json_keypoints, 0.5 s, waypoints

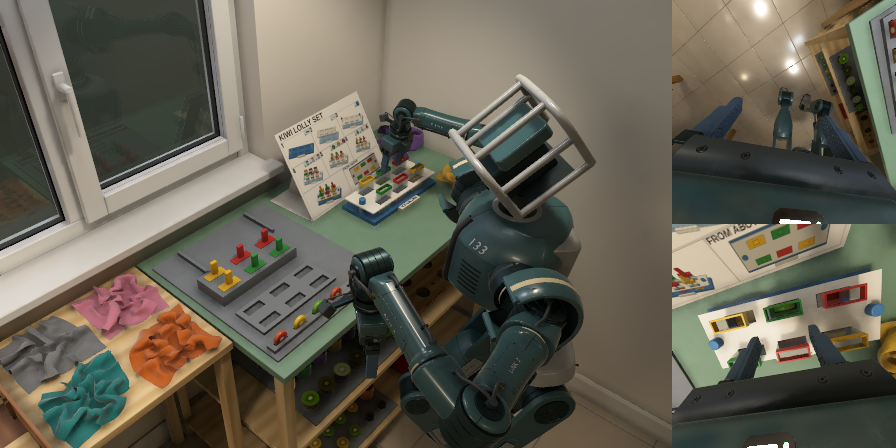R 176 -673 129, 12 -13 -98, -73 -68 0, 66. L 362 206 249, 0 0 -100, 0 -100 0, 110. Base. Camera 485 976 1136, -6 -80 -60, -100 7 0
{"right": {"points": [161.7, -657.6, 246.9, 208.0, -643.9, 128.9, 144.8, -702.5, 128.8]}, "left": {"points": [362.1, 205.9, 369.0, 362.1, 140.8, 249.1, 362.0, 270.8, 249.0]}, "base": [0.0, 0.0, 0.000]}

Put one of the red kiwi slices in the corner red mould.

{"right": {"points": [155.9, -650.8, 247.3, 204.4, -638.7, 130.0, 141.3, -697.4, 129.5]}, "left": {"points": [362.4, 205.6, 369.2, 362.5, 140.5, 249.2, 362.4, 270.5, 249.2]}, "base": [0.1, 0.0, 0.000]}
